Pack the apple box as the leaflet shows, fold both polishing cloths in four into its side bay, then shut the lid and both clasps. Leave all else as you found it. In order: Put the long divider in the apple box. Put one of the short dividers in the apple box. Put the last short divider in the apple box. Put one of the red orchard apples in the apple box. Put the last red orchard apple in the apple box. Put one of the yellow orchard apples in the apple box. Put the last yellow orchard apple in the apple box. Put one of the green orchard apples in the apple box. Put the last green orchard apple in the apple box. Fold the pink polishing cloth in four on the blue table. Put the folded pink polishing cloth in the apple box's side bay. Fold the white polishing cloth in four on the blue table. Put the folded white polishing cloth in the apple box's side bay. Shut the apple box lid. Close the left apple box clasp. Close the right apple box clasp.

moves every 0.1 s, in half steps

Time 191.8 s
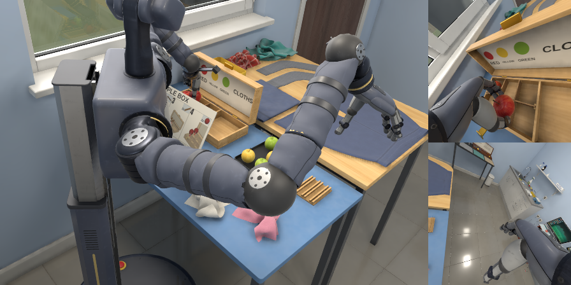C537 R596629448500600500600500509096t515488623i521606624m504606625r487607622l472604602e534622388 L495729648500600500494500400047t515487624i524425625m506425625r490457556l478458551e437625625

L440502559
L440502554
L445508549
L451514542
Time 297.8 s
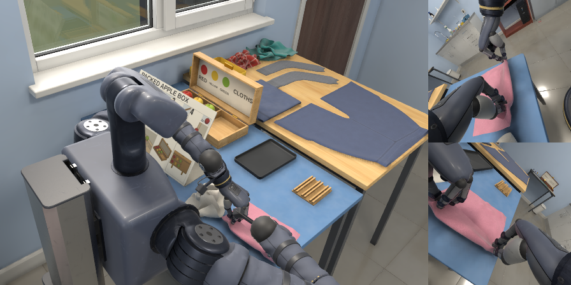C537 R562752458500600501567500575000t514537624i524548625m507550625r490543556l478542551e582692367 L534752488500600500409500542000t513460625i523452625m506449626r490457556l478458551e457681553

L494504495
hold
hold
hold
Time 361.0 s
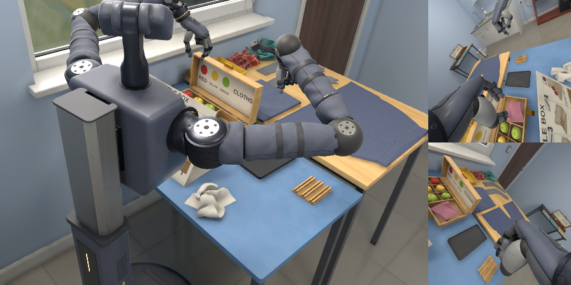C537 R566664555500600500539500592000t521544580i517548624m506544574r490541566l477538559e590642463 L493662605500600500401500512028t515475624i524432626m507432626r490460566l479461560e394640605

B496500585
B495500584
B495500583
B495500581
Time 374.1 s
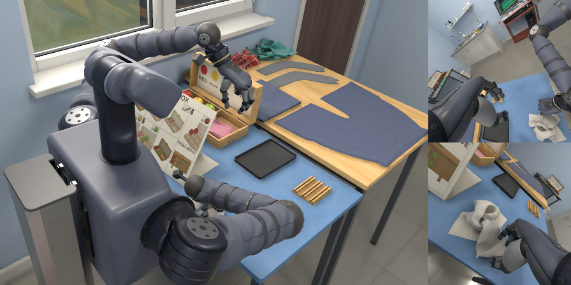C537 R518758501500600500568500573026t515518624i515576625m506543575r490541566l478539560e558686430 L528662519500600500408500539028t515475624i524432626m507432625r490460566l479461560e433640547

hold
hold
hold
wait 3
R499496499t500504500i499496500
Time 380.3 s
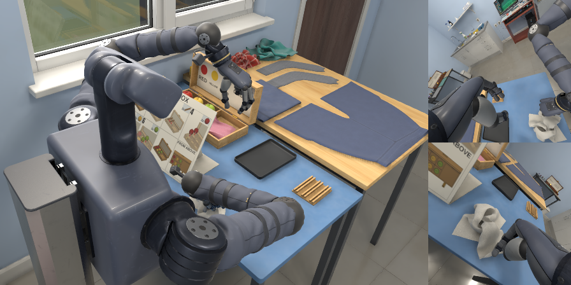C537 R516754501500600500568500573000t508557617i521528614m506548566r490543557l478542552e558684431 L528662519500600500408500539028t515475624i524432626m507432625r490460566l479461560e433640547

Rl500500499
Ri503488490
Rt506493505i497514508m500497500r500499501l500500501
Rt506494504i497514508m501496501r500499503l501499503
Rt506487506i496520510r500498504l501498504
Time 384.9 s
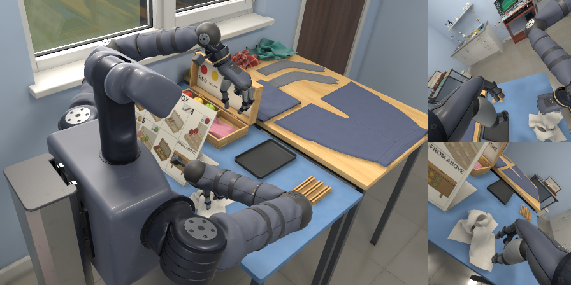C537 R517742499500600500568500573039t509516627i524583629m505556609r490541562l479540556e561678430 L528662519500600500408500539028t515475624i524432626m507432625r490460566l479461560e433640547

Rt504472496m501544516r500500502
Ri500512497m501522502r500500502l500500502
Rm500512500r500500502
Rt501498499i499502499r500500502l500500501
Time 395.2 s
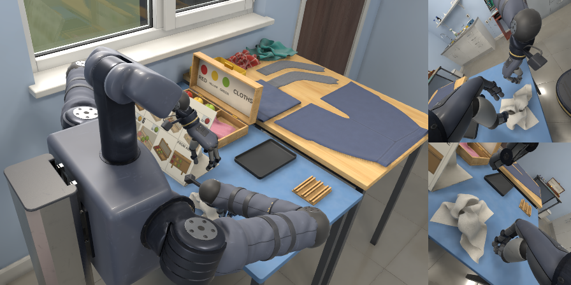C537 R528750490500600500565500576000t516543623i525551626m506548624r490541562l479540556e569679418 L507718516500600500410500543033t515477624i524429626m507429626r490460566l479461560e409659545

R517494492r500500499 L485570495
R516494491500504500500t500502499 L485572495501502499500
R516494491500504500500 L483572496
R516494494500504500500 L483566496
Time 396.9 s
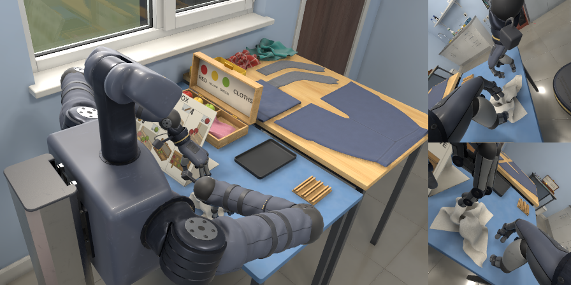C537 R525750492501600501570498572037t516521624i524573625m505573625r490541565l478540559e567680422 L500734517500600500410500544033t515477624i524429626m507429626r490460566l479461560e405663543

R481504512t499501500i499500500r500499501 L496492504
R481504512501500499500t499501500r500499501 L496492504
R481504512501502499500m500499500l501500500 L496492504
R481504512 L496492504
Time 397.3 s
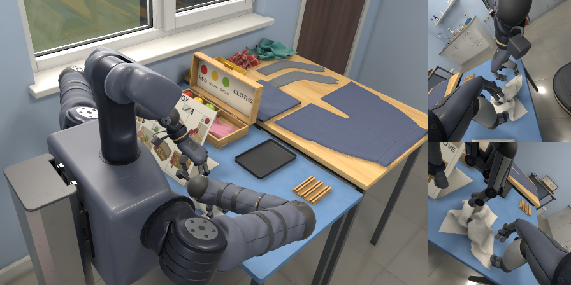C537 R521751495502600502570498571036t515521624i524572625m506572625r490540566l479539559e563682426 L499732518500600500410500544033t515477624i524429626m507429626r490460566l479461560e404663542

R481502512501502499500 L496492504
R483504511 L496492504
R490510507 L497494503
R497514503
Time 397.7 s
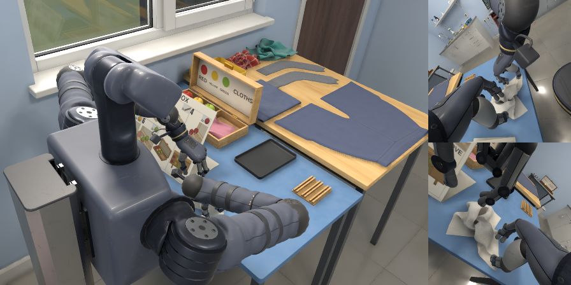C537 R518752497502600502571497571036t515521624i524572625m506572625r490540566l479539559e560683429 L499731519500600500410500544033t515477624i524429626m507429626r490460566l479461560e402662542

R500516500
R501516499
R501516499
R500516500
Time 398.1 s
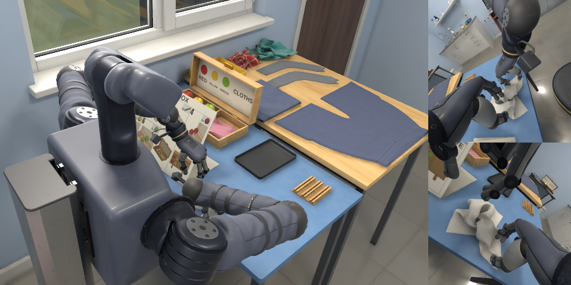C537 R518756497502600502571497571036t515521624i524572625m506572625r490540566l479539559e559685428 L499731519500600500410500544033t515477624i524429626m507429626r490460566l479461560e402662542

R499516499
R500514500
R500508500
hold
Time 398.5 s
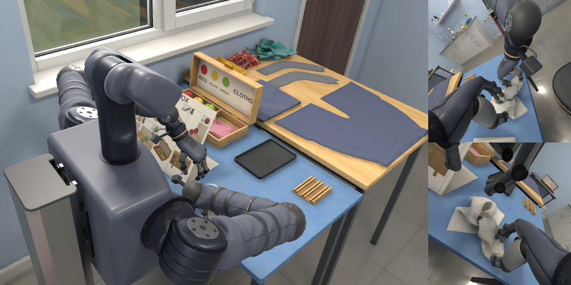C537 R518759497502600502571497571036t515521624i524572625m506572625r490540566l479539559e559686428 L499731519500600500410500544033t515477624i524429626m507429626r490460566l479461560e402662542

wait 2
R500502500
R500504500
R500504500
hold
R501504499
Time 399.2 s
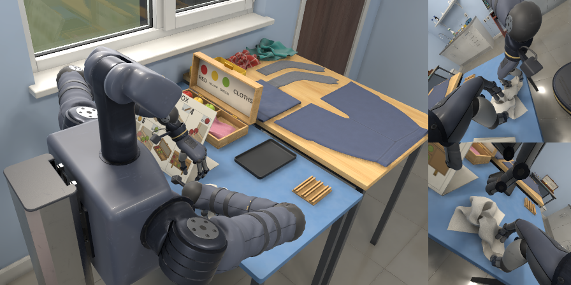C537 R518759497502600502571497571036t515521624i524572625m506572625r490540566l479539559e558686428 L499731519500600500410500544033t515477624i524429626m507429626r490460566l479461560e402662542

R501506499
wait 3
Rt500504500i500495500m500495500
hold
R501506499i500495500m500495500
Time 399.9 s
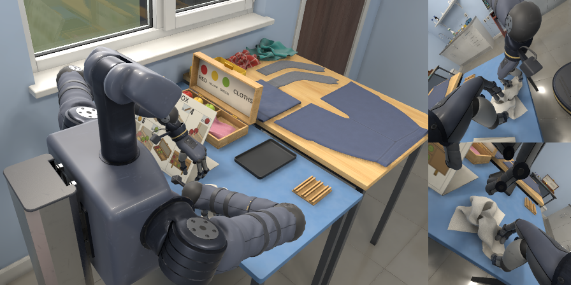C537 R518759497502600502571497571029t515524624i524568625m506568625r490540566l479539559e558686428 L498731518500600500410500544033t515477624i524429626m507429626r490460566l479461560e402662542

Rt500504500i500495500m500495500
Ri500495500m500495500
R503508500t500504500i500495500m500495500
Rt501504500i500495500m500495500
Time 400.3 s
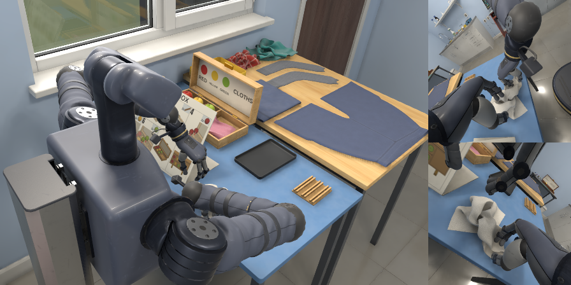C537 R518759497502600502571497571020t514527624i524562626m506562626r490540566l479539559e558686428 L498731518500600500410500544033t515477624i524429626m507429626r490460566l479461560e402662542

R501506499i500495500m500495500
Rt501504500i500494500m500495500
Rt500504501i500494500m500494500
Rt500504501i500494500m500495500
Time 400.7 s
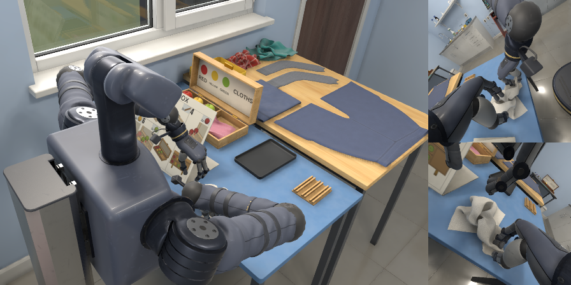C537 R518759497502600502571497571010t515530625i524555626m506555626r490540566l479539559e558686428 L498731518500600500410500544033t515477624i524429626m507429626r490460566l479461560e402662542

R503508500t500505500i500494500m500494500
R503508500t500507499i500493499m500494499
Rt500508499i500494498m500494499
Rt501504499i499497499m500499499
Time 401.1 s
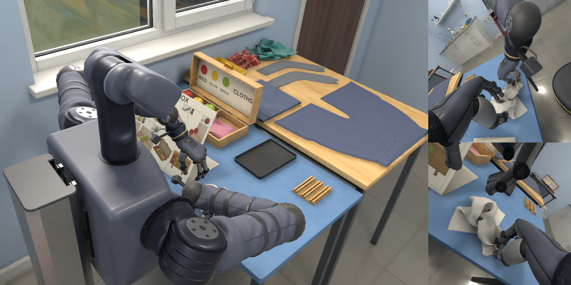C537 R518759497502600502571497571000t514534625i525549625m506550626r490540566l479539559e558686428 L498731518500600500410500544033t515477624i524429626m507429626r490460566l479461560e402662542

R501506499t502515495i497493497m499493496r500500499l500500499
Rt504528488i495486494m499487492r500500497l500500497
Rt505536483i494482492m498483490
R501506499r500500497l501500497
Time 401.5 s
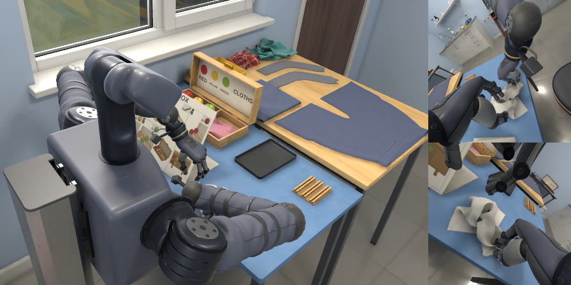C537 R518759497502600502571497571000t514535624i523548625m505549625r490540563l479539557e558686428 L499731519500600500410500544033t515477624i524429626m507429626r490460566l479461560e402662542

R501508499r500500497
Rt505537482i494483491m498482489r500500497l501501498
Rr500500497l500500498 L500500500
Rr500500497l500500498
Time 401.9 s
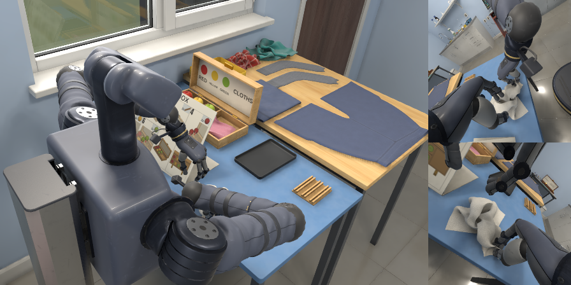C537 R518759497502600502571497571000t514535624i524548625m506550626r491540559l479540554e558686428 L498731518500600500410500544033t515477624i524429626m507429626r490460566l479461560e402662542

R501506499l500500498
Rr499501498l500501498
hold
R501508499l500501499
Rr500501499l500501499
hold
Rr500502499
hold
R501506499
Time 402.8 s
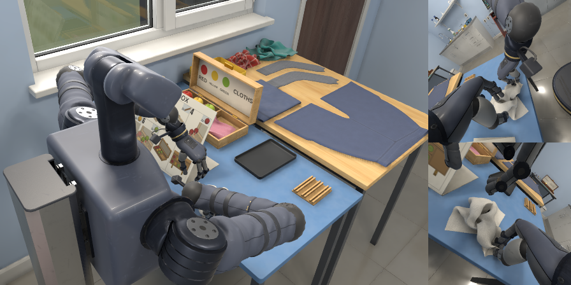C537 R518759497502600502571497571000t514536624i524548625m506549626r490543556l478542551e558686428 L498731518500600500410500544033t515477624i524429626m507429626r490460566l479461560e402662542

hold
R501508499
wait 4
R501500499
R501492499499500501500
R501486499m498482489
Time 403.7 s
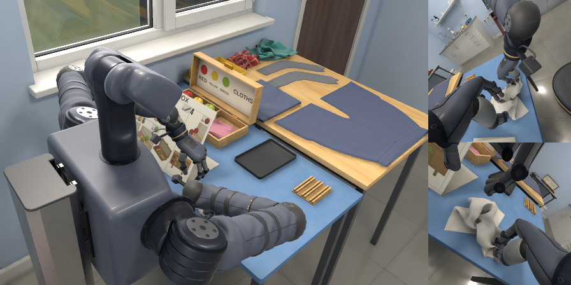C537 R518758497502600502571498571000t514536624i524548625m506549626r490543556l478542551e559686428 L499731519500600500410500544033t515477624i524429626m507429626r490460566l479461560e402662542

R501482499499498501500
R501480499
R501482499499500501500i494482491
R501482499497500503500
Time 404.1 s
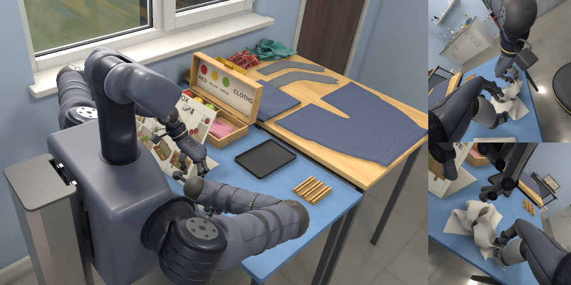C537 R519755497501600501570499571000t514536624i524548625m506549626r490543556l478542551e560684428 L499731518500600500410500544033t515477624i524429626m507429626r490460566l479461560e402662542

R501484499
R500490500
hold
hold
R500500500
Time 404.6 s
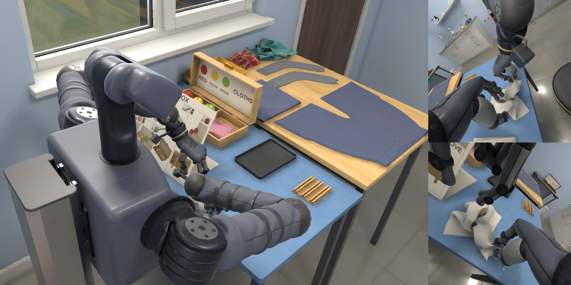C537 R519752497500600500570500571000t514535625i524548625m506549626r490543556l478542551e561682428 L499731519500600500410500544033t515477624i524429626m507429626r490460566l479461560e402662542

hold
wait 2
R507500493 L503504497
R513498488500498500500 L504510496500498500500
R516498485 L506512495e511500503
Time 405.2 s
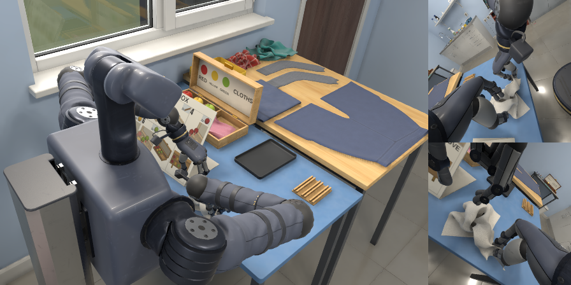C537 R520752495500600500569500572000t514535625i524548625m506549626r490543556l478542551e562682427 L499732518500600500410500543033t515477624i524429626m507429626r490460566l479461560e403662542

R516498485 L506512495500498500500e511500503
R516498485 L506510495e508500503
R516498485 L503512494500498500500
R516498485 L504510496500498500500
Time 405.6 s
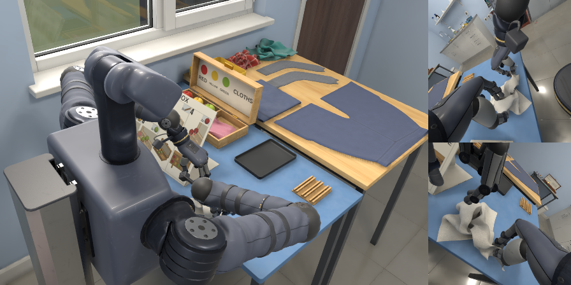C537 R524752492500600500569500572000t514535625i524548625m506549626r490543556l478542551e565681423 L500735517500600500409500542033t515477624i524429626m507429626r490460566l479461560e405662543

R516498485 L504512496500498500500
R516498485 L506512495500498500500
R516498485500498500500 L505512493500498500500
R516500485 L503510494500498500500
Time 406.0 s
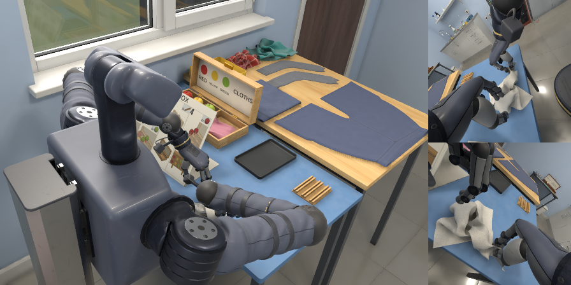C537 R527751489500600500569500573000t514535625i524548625m506549626r490543556l478542551e568679420 L501738516500600500409500541033t515477624i524429626m507429626r490460566l479461560e407664543

R515500484 L504510496500498500500
R516498485 L504512496500498500500
R515496486 L504512496500498500500
R509498492 L503506497
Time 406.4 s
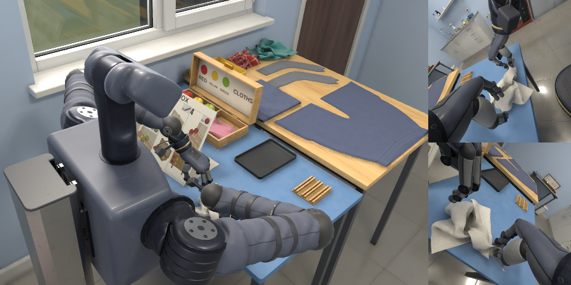C537 R531751486500600500569500573000t514536625i524548625m506549626r490543556l478542551e571678416 L502740515500600500408500540033t515477624i524429626m507429626r490460566l479461560e408665544

hold
hold
R507480505
R515458508
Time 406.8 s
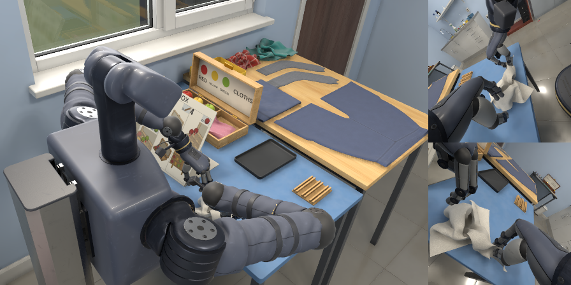C537 R532748486500600500569500573000t514535625i524548625m506549626r490543556l478542551e572677416 L502740515500600500408500540033t515477624i524429626m507429626r490460566l479461560e408665544

R519448509
R519450509
R519450509
R518450511
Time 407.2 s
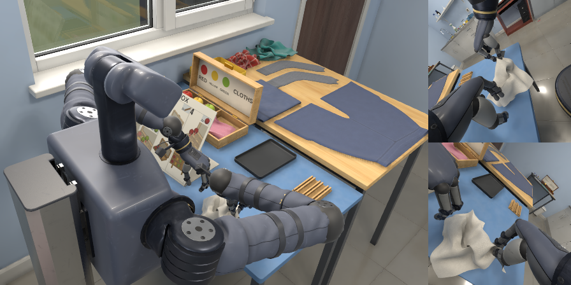C537 R536737488500600500569500573000t514535625i524548625m506549626r490543556l478542551e574670415 L502740515500600500408500540033t515477624i524429626m507429626r490460566l479461560e408665544

R518450511
R519452509
R518450508
R518448508e506472495
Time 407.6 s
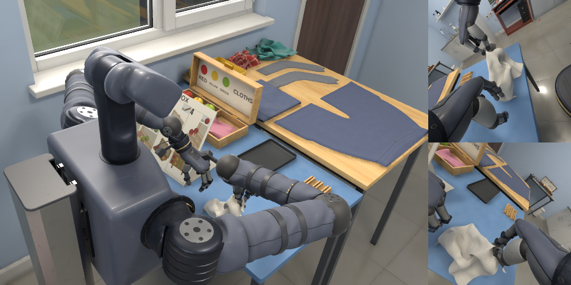C537 R540727490500600500569500573000t514535625i524548625m506549626r490543556l478542551e576663413 L502740515500600500408500540033t515477624i524429626m507429626r490460566l479461560e408665544

R519446509e507476490
R519444509
R520442507
R518440505
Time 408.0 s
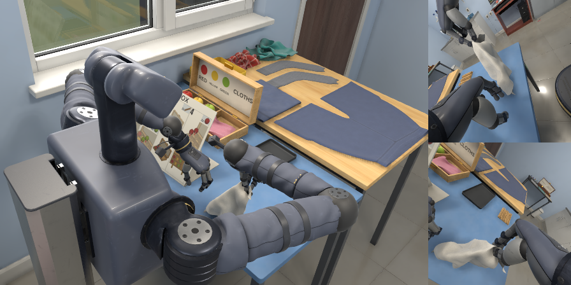C537 R544714492500600500569500573000t514535625i524548625m506549626r490543556l478542551e578657411 L502740515500600500408500540033t515477624i524429626m507429626r490460566l479461560e408665544

R518438505
R518438505
R518438505
R521438505
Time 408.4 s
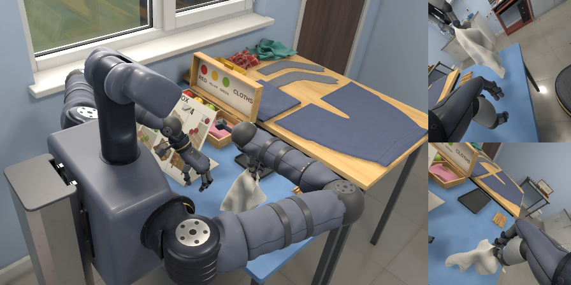C537 R548701493500600500569500573000t514535625i524548625m506549626r490543556l478542551e578649409 L502740515500600500408500540033t515477624i524429626m507429626r490460566l479461560e408665544

R521438505
R518440505
R518440505
R520438507
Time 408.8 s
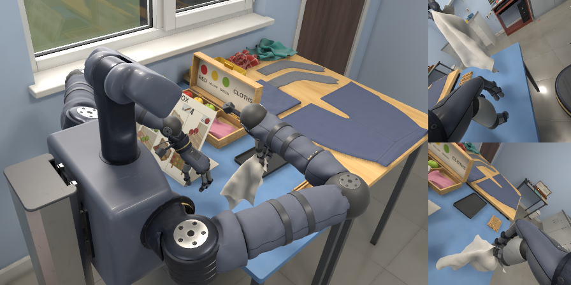C537 R552688494500600500569500573000t514535625i524548625m506549626r490543556l478542551e579642407 L502740515500600500408500540033t515477624i524429626m507429626r490460566l479461560e408665544

R518438505
R517442504
R511464503
hold
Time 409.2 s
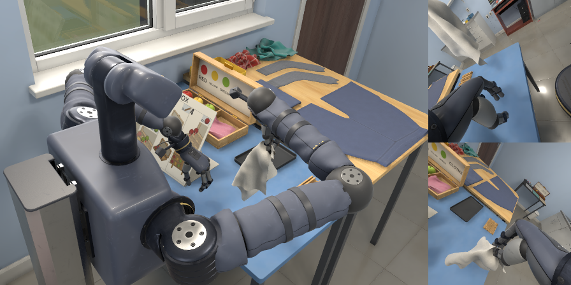C537 R555678495500600500569500573000t514535625i524548625m506549626r490543556l478542551e578637406 L502740515500600500408500540033t515477624i524429626m507429626r490460566l479461560e408665544

R500500500
hold
hold
hold
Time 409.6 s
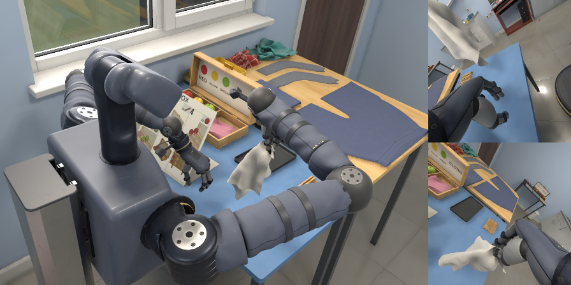C537 R555678495500600500569500573000t514535625i524548625m506549626r490543556l478542551e578637406 L502740515500600500408500540033t515477624i524429626m507429626r490460566l479461560e408665544

hold
hold
hold
hold
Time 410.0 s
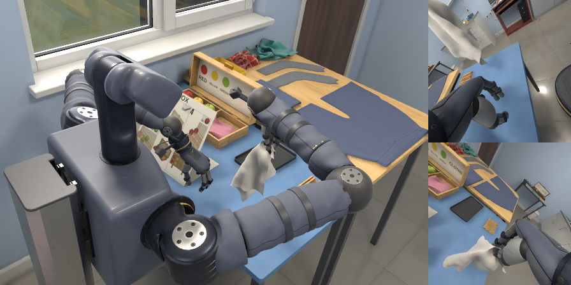C537 R555678495500600500569500573000t514535625i524548625m506549626r490543556l478542551e578637406 L502740515500600500408500540033t515477624i524429626m507429626r490460566l479461560e408665544

hold
hold
hold
hold
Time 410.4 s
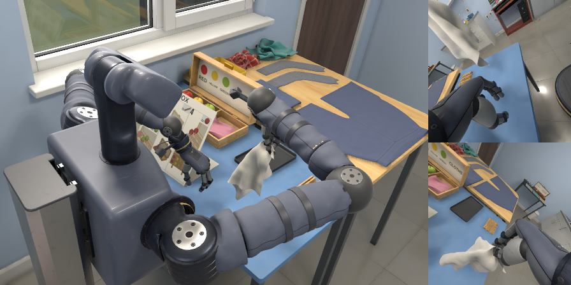C537 R555678495500600500569500573000t514535625i524548625m506549626r490543556l478542551e578637406 L502740515500600500408500540033t515477624i524429626m507429626r490460566l479461560e408665544

hold
hold
hold
hold
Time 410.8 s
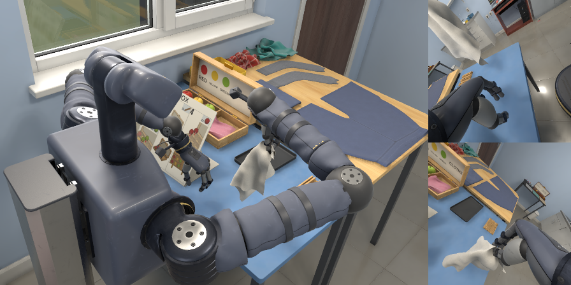C537 R555678495500600500569500573000t514535625i524548625m506549626r490543556l478542551e578637406 L502740515500600500408500540033t515477624i524429626m507429626r490460566l479461560e408665544

hold
hold
hold
hold
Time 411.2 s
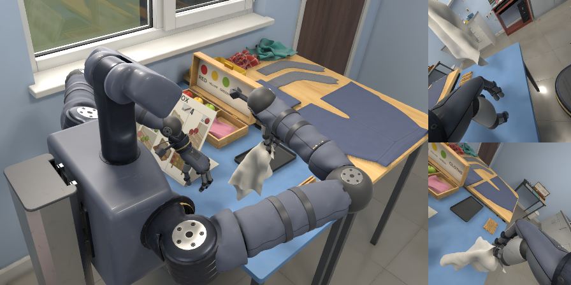C537 R555678495500600500569500573000t514535625i524548625m506549626r490543556l478542551e578637406 L502740515500600500408500540033t515477624i524429626m507429626r490460566l479461560e408665544

hold
hold
hold
hold
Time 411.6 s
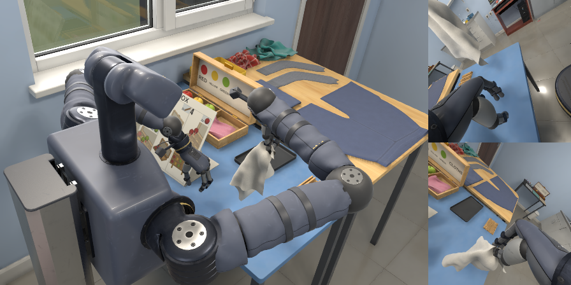C537 R555678495500600500569500573000t514535625i524548625m506549626r490543556l478542551e578637406 L502740515500600500408500540033t515477624i524429626m507429626r490460566l479461560e408665544

hold
hold
hold
hold
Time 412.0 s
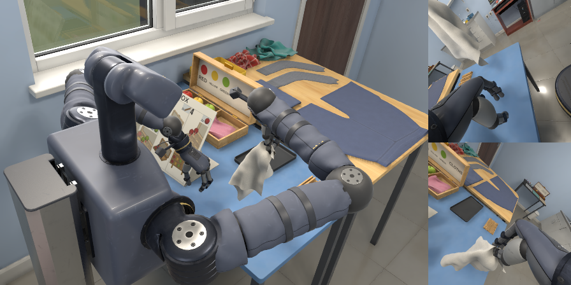C537 R555678495500600500569500573000t514535625i524548625m506549626r490543556l478542551e578637406 L502740515500600500408500540033t515477624i524429626m507429626r490460566l479461560e408665544

hold
hold
hold
hold
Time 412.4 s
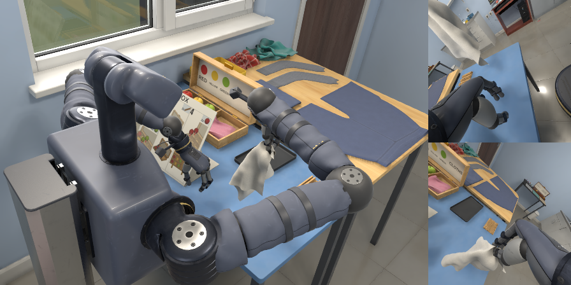C537 R555678495500600500569500573000t514535625i524548625m506549626r490543556l478542551e578637406 L502740515500600500408500540033t515477624i524429626m507429626r490460566l479461560e408665544

hold
hold
hold
hold
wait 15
